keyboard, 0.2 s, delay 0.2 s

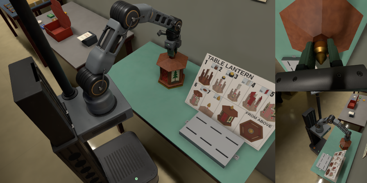R 129 747 960, 0 100 0, 58 0 81, 28. Base. Camera 1754, -8 74 66, 99 11 0

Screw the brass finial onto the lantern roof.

> e24 x5
